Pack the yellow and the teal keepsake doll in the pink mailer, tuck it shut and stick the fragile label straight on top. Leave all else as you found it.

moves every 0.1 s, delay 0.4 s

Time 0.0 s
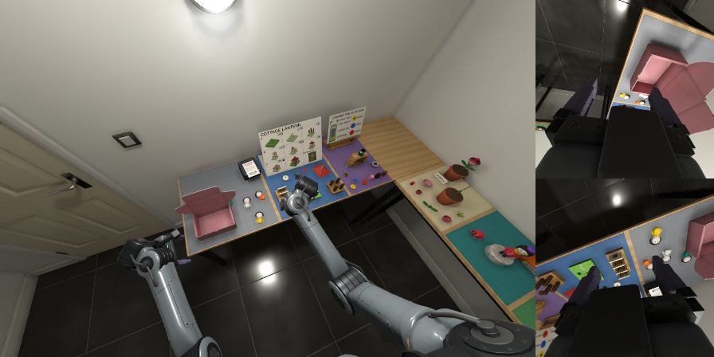C558 R528696332488599508403490479094e559650249 L413697285527594520456494590094e458649209

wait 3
Le494500500
R502501496501495499497 L499499500502503502493
R505504486502484496500 L498497499506511508500
R509507477504474494497 L498496497509517512493
R510508474504471493500 L499495497509520514500e511503486
R508508474504471493497 L497494499508520515493e508503486
R508507475504471493500 L497494500507521515500e507503486
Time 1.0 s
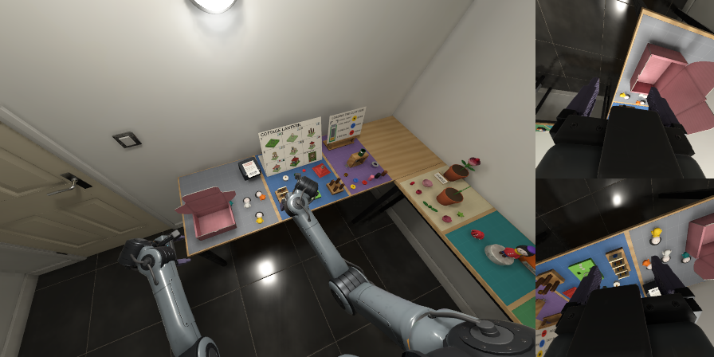C558 R528696332488599508403491476091e559650248 L413697285526594520458492590087e457649209

R509507475504470493496 L499495498505522515493e506502485
R509507475503470493500 L500495498504522515500e503502484
R509508475502471493497 L500495500502523514493e498503484
R509508475502471492500 L501495500500525513500e491504484
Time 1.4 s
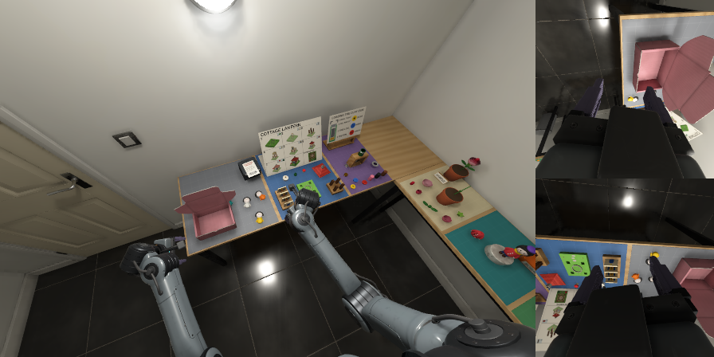C558 R533699319496599511425504434085e571653235 L412694284512595528494473596073e462651201

R509507475502471491497 L501495499498526513493
R509507475501472491500 L503495500496527512500
R509507475501472492500 L504495501495528511493
R509507475500471492500 L504495502495530510500
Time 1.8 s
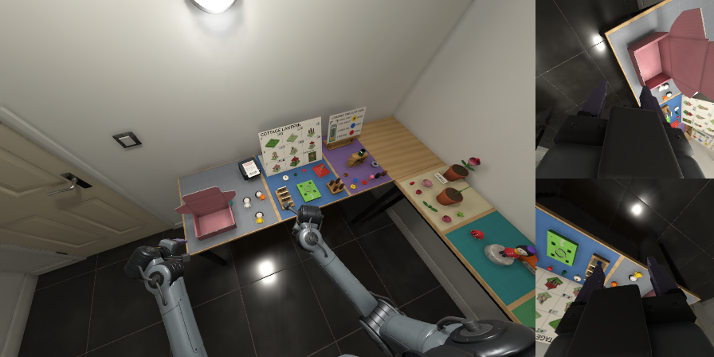C558 R536702309500599514458513410078e579653227 L412692284502595531529470591059e462652196

R509507475500471491500 L504495502495532509493
R509507476499471490500 L505494504495532509500
R509507475498472490497 L505494504496533509495
R508507475498472490500 L505493505496535509500
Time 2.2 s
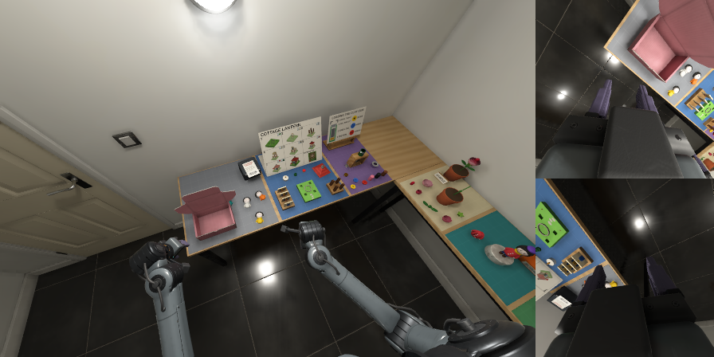C558 R540705298507598518503518402075e592649221 L413690284495596526568484571045e454653190

R509508475498472490500 L506493505496536508500
R508507476498472490500 L506493506496537508500
R507505479498476491500 L506493506497538508500
R504503489499487495500 L506492507498538509500
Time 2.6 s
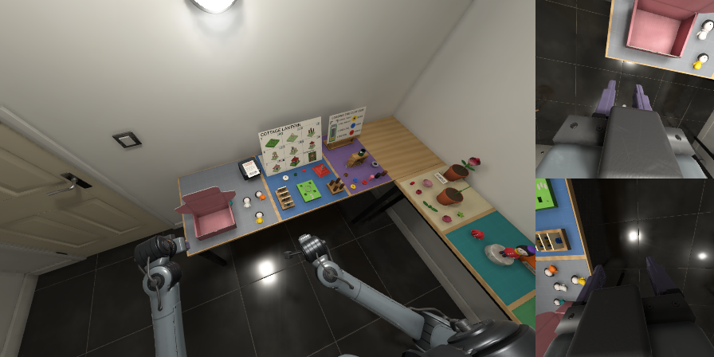C558 R544708287513597521548513413075e607643222 L415687285493597522596500529033e449653190

L506491508499539509497
L504491508500539510500
L505491509501539510500
L506491509502540511500
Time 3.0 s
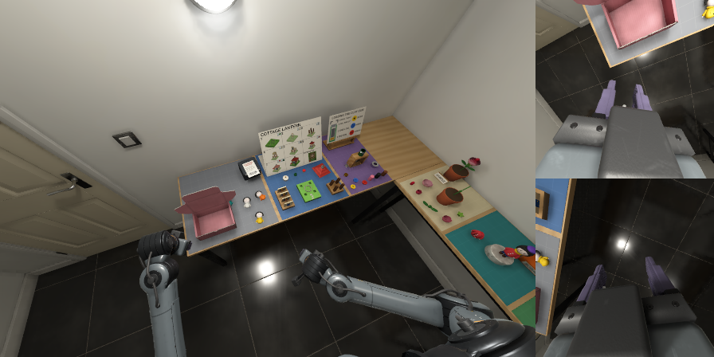C558 R548712276518595526581500442072e620635236 L418684288492598520593514465033e449653193

L505492507502533509500
L503496503501517504500
L501499501501505501500
hold
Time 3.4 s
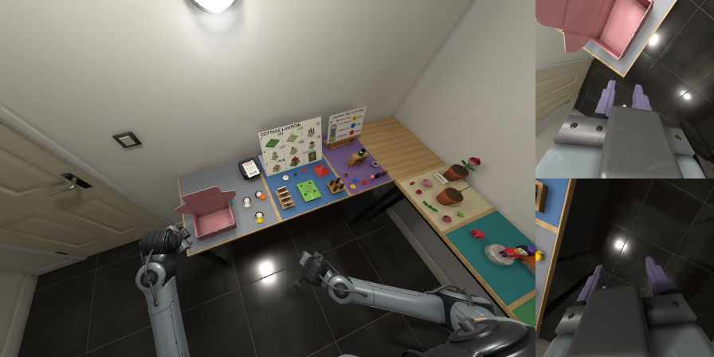C558 R548712276518595525582500443072e620635235 L420680291491596525559525424033e451652196

hold
hold
hold
B501499502
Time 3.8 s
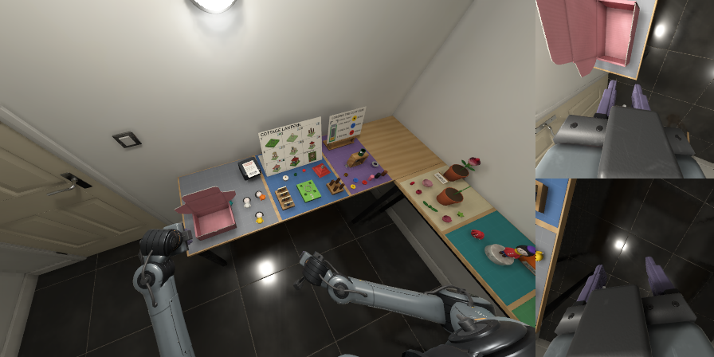C558 R548712276518595525582500442072e619635235 L421678293492595530530531410030e454652197

B504497509
B509493520
B515488533
L500499502 B521484544
B525481554
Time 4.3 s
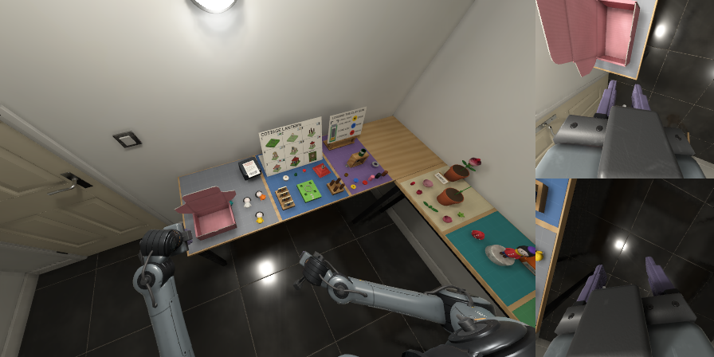C558 R548712275518595525582500442072e619635235 L421678293492595530531531410030e454652196

B529478562
B532476568
B534475572
B535475574
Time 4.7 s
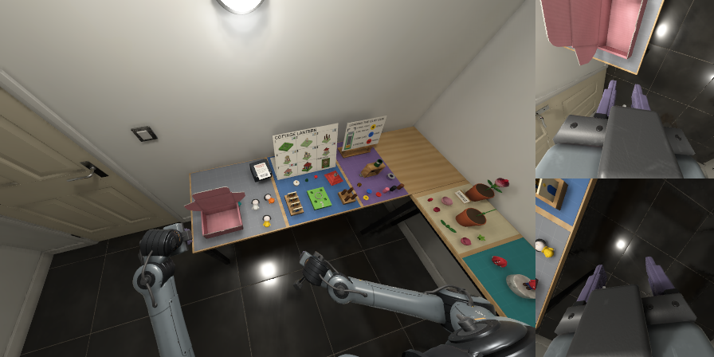C558 R548712276518595525582500442072e620635231 L421678293492595530531531410030e454652196

B535475574
B535475573
B533477569
B530479564
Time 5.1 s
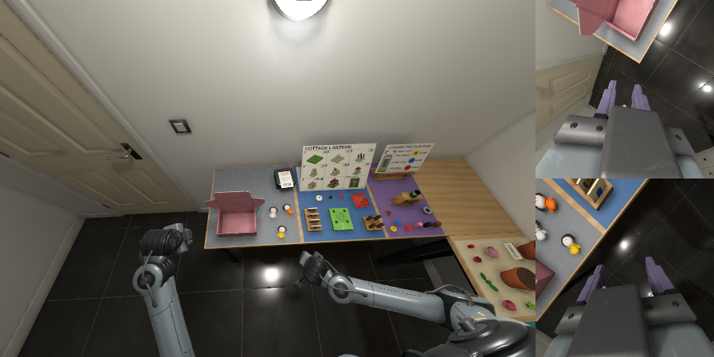C558 R548712276518595525582500442072e620635230 L421678293492595530531531410030e453652196

B526481556
R500500499 B521483547
B516487536
B511491525
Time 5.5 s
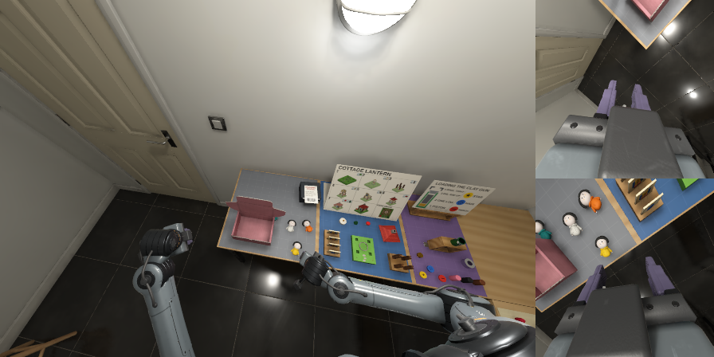C558 R548712276518595525582500442072e620635231 L421678293492595530531531410030e454652196

B506495513
hold
hold
hold
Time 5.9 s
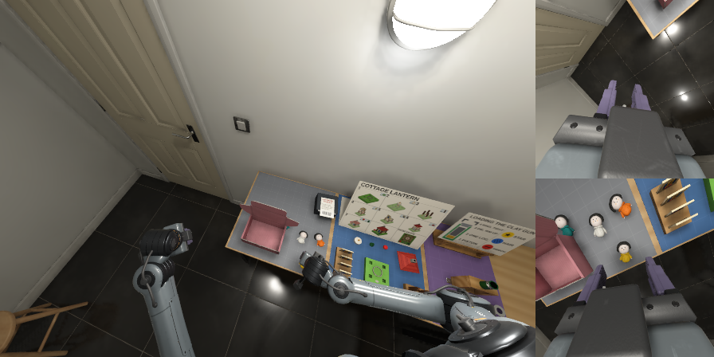C558 R548712276518595525582500442072e620635233 L421678293492595530531531410030e454652196

hold
L500500500
hold
hold
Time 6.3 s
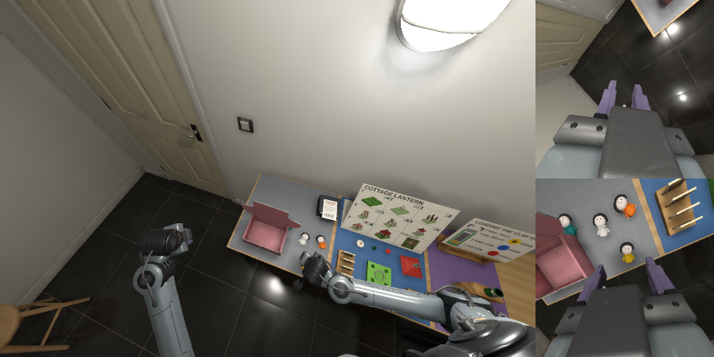C558 R548712276518595525582500442072e619635235 L421678293492595530531531410030e454652197

R500502500 L500502500
R500508500e500508500 L500508500e500508500
R500517500e500517500 L500517500e500517500
R500523499e500522499 L500523500e500521499
R500525500e499522499 L500525500e498521498
R500523500e499521499 L500523500e499521499
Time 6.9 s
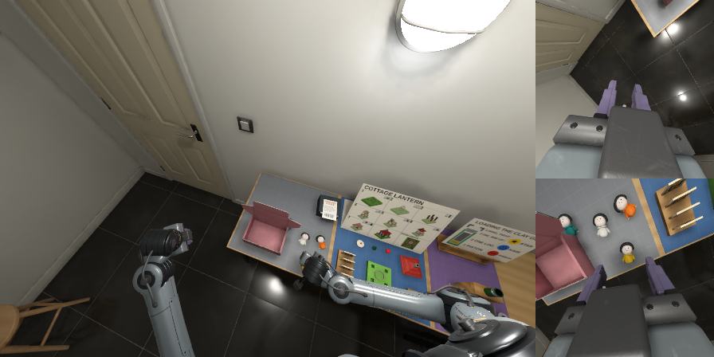C558 R548712276518595525582500442072e619636235 L421678293492595530531531410030e454653196

R500520500e500520500 L500520500e500520500
R500518500e500520500 L500519500e501520501
R500515500e501519502 L500515500e502520502
Re502512502 L500507500e502514503
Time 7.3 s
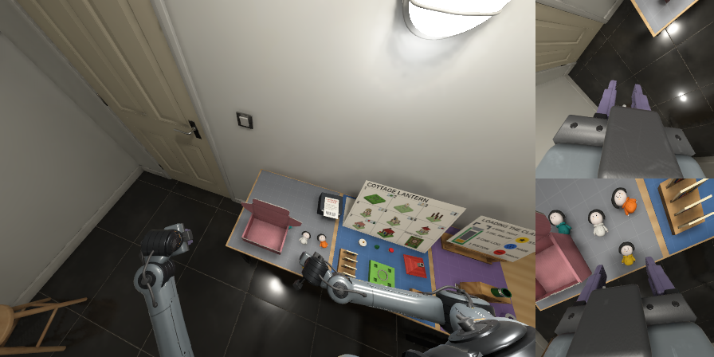C558 R548713276518595525582500442072e619635235 L421679293492595530531531410030e453652196

R500501501
hold
hold
R500501499
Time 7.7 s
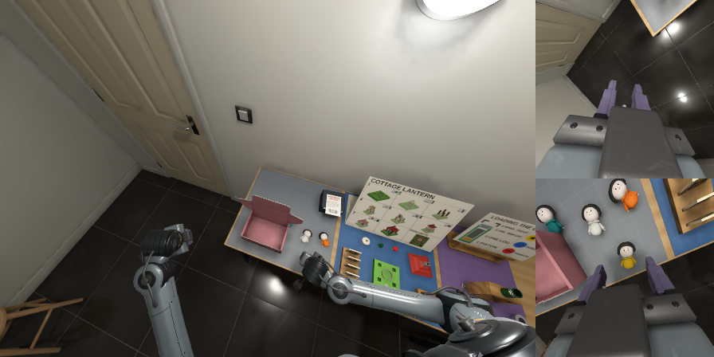C558 R548713276518595525582500442072e619635235 L421679293492595530531531410030e454652196

R500502500
R502513501
R504528500
R504526499
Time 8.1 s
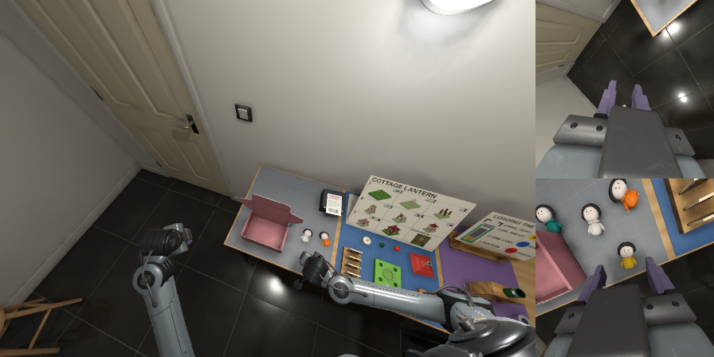C558 R548712276518595525582500442072e619635235 L421678293492595530531531410030e454652197

R502515500500500501500
R501506501
hold
hold
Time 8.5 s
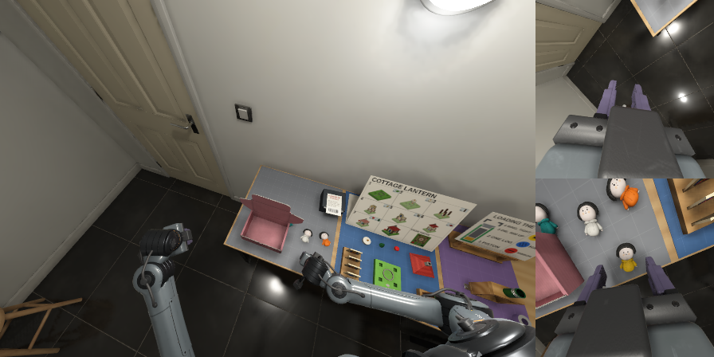C558 R549718276518595525582500442072e618637232 L421678293492595530531531410030e454652197

hold
R502511504
R504521507500501499500
R505524506
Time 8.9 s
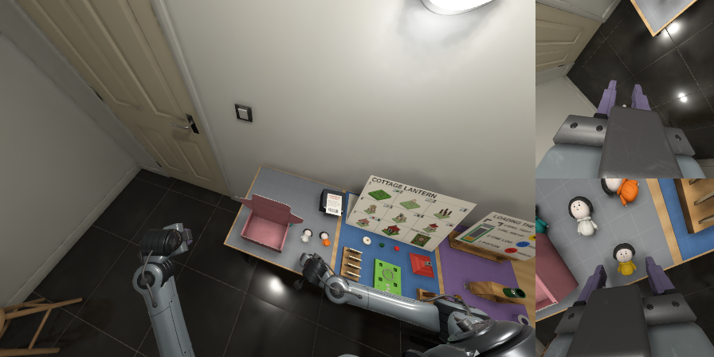C558 R549722276518595525582500442072e617638230 L421678293492595530531531410030e454652197

R504521507
R504518505
R503514503500500500473
R502508502
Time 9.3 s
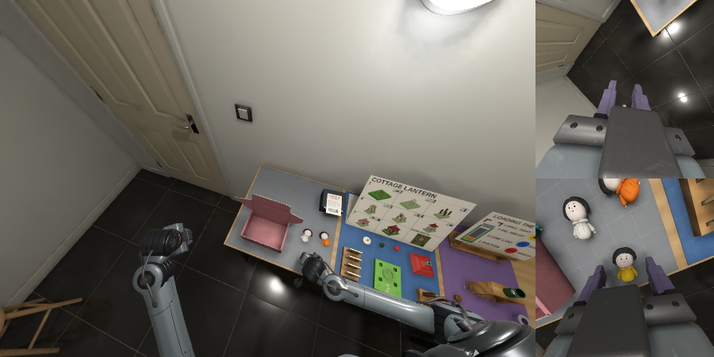C558 R550728278519595525581500442072e614639228 L421678293492595530531531410030e454652197

R501503501
R500501500
hold
hold
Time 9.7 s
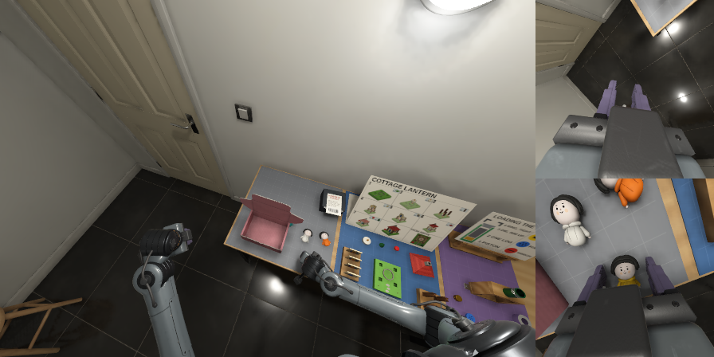C558 R552735280519595525581499442072e610642225 L421678293492595530531531410030e454652197

R498483498
R494465498500499500500
R484462508500495500500
R473466519500491500500
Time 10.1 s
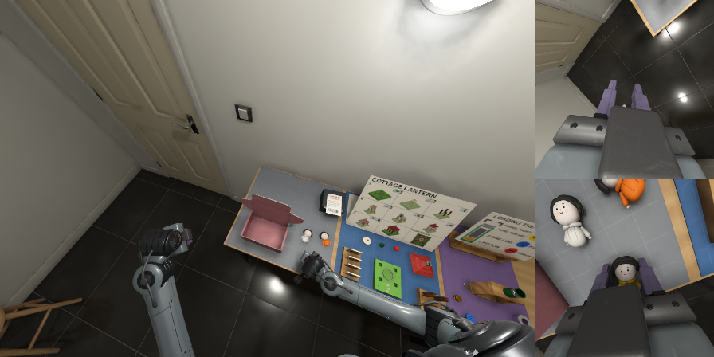C558 R552735280518595525581500442049e610642225 L421678293492595530531531410030e454652197

R466470525499490500500
R465473528499489500500
R462479529500488501500
R461485531500488501500
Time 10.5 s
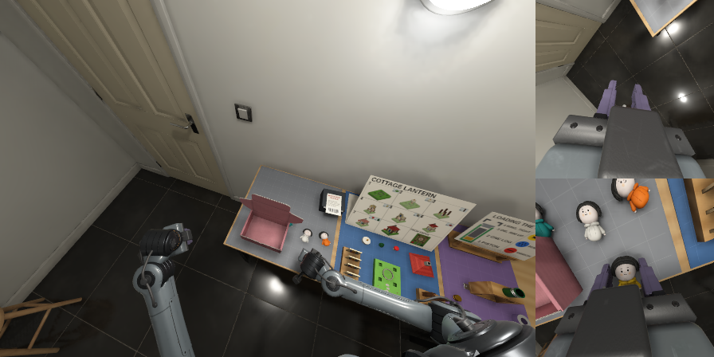C558 R545720283516595527585500448049e612640230 L421678293492595530531531410030e454652197

R460493532500488500500
R459499532501489500500
R462503530501490501500
R467505526500490501500
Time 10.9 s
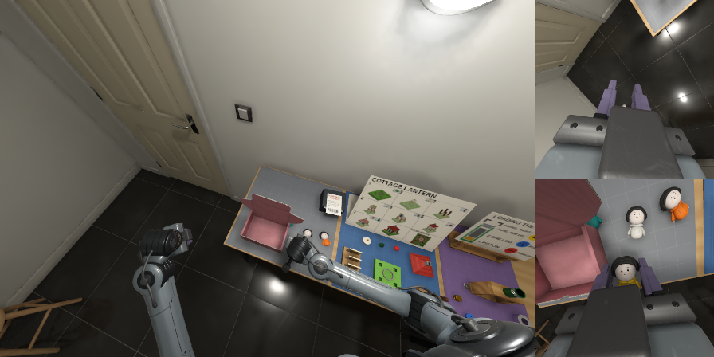C558 R529711296511595528593500464049e600646236 L421678293492595530531531410030e454652197

R478504516500493500500
R489501508
R497501503500499500500
hold
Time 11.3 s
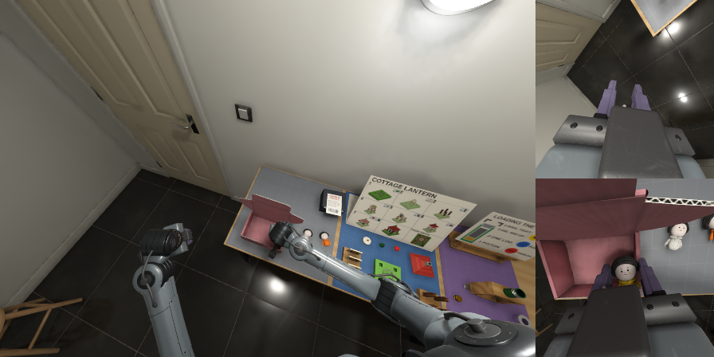C558 R514711308507595530597500477049e587649242 L421678293492595530531531410030e454652196

R500500500
hold
R500502501
R500515503
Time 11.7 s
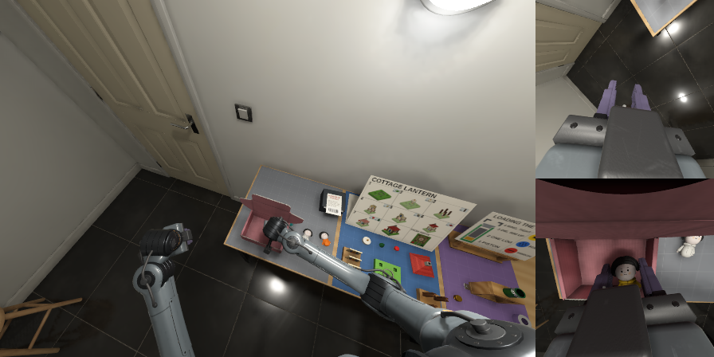C558 R509712312505595530598500482049e581650245 L421678293492595530531531410030e454652197

R500528506501500500500e496499507
R500532506
R501530506
R500528504
R501525503
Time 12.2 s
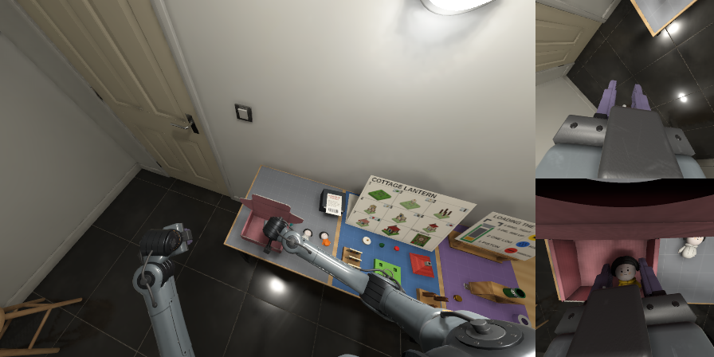C558 R509717313506595530598500482049e579650246 L421678293492595530531531410030e454652197

R501518503
R500512502500500500511
R500506501
hold
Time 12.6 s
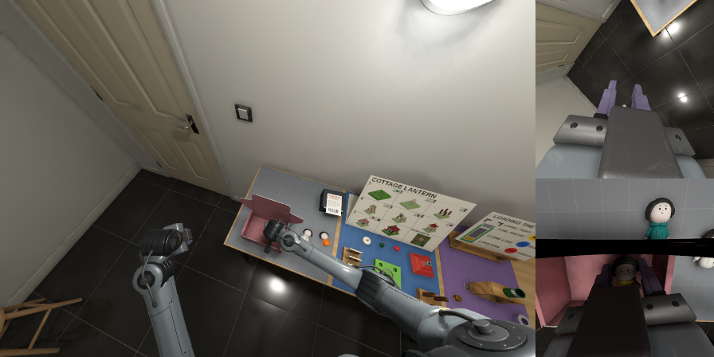C558 R509729315506595531598500482049e577650248 L421678293492595530531531410030e454652197

hold
hold
hold
hold
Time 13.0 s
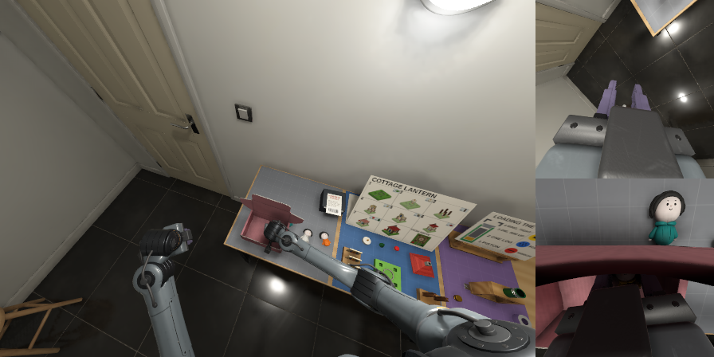C558 R509734316506595531598500482053e574650249 L421678293492595530531531410030e454652197

hold
R500483497
R499466495
R501461493
R503463491500499500500
R507467484498488499500
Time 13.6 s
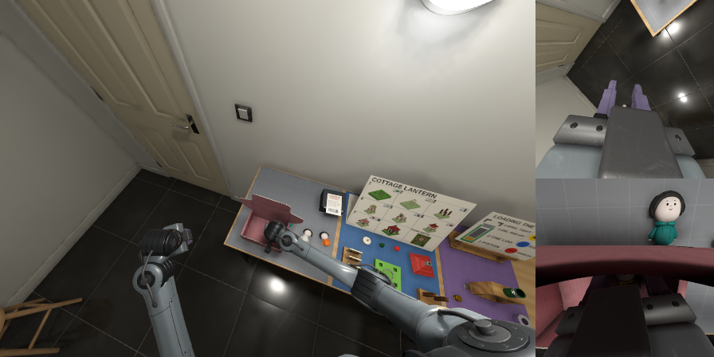C558 R510734316506595531598500482060e574650249 L421678293492595530531531410030e454652197

R512472477496476497503
R517477473495470496500
R520479471495467496500
R521480470495467496500
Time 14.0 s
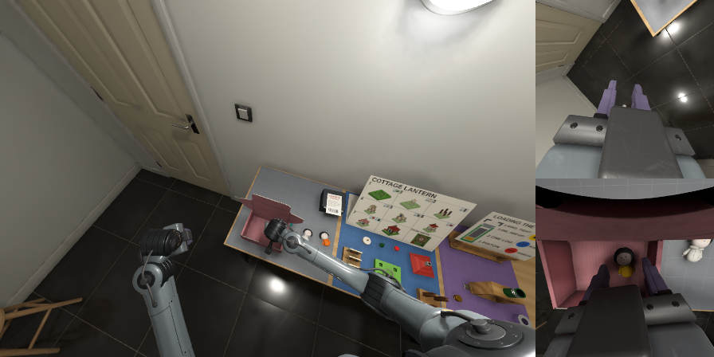C558 R511715311503595530599500490060e583650243 L421678293492595530531531410030e454652197

R522481471496468495505
R523483475496468494500
R524485479496469493506
R525488486496471493500
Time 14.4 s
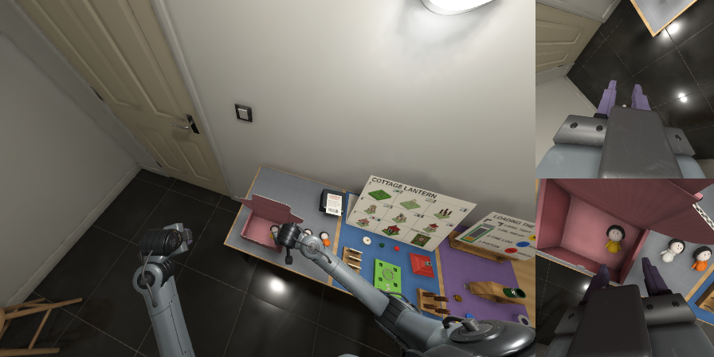C558 R518706300497597524595495532060e587651230 L421678293492595530531531410030e454652197

R526491493495471493500e456498475
R525494500495472494500e452498486
R522497505496475496500e462498495
R514499505498485498500e487499498
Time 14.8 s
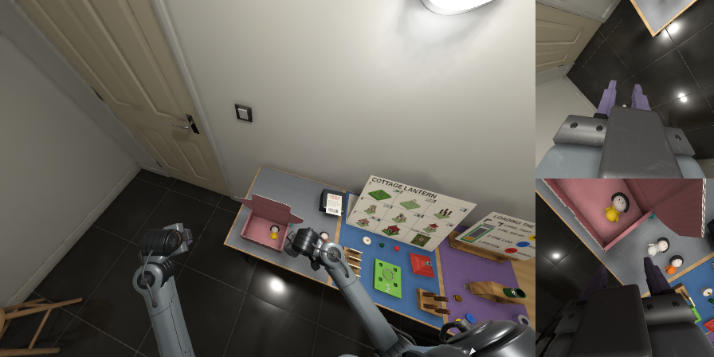C558 R530698289496599515564491576066e577650206 L421678293492595530531531410030e454652197

Re510500498
R501500501500499500500e520500499
Re520500499
R499500500e518500500
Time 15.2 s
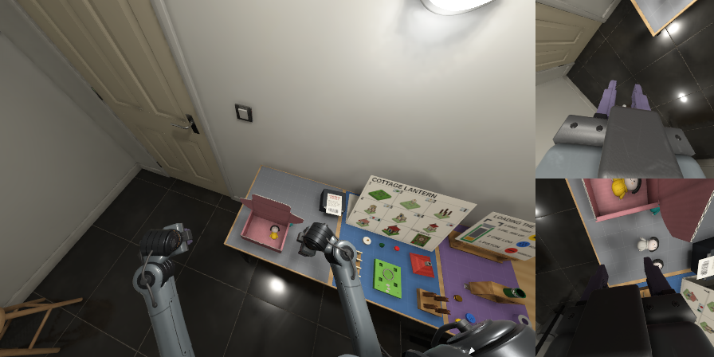C558 R539696289498600509535493594066e562650202 L421678293492595530531531410030e454652197

Re518500501
R500500500500500500503e517500503
R508501508499493499500e500502505
R520503517497482498504e479504510
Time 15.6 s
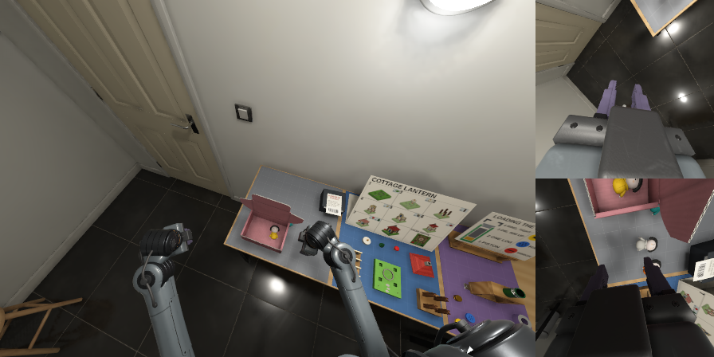C558 R539696290498600508532493594066e568650201 L421678293492595530531531410030e454652197

R524506523496476498500e472505519
R523508526495475497500
R519509528495476497500
R514510529495477498500
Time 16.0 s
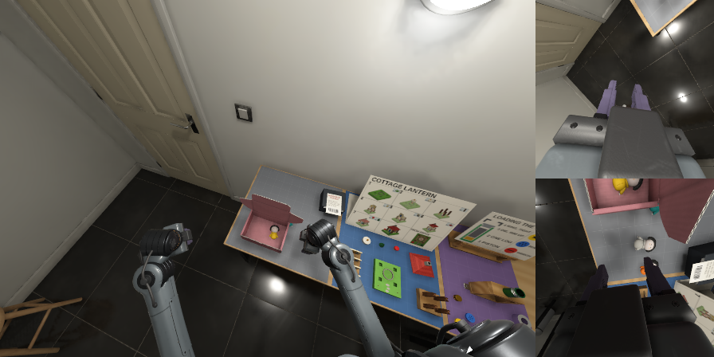C558 R542697292498600507524494597066e572650202 L421678293492595530531531410030e454652197

R507512528495477500500
R501514528495477502500
R494515526495478504500
R489516525495478505500
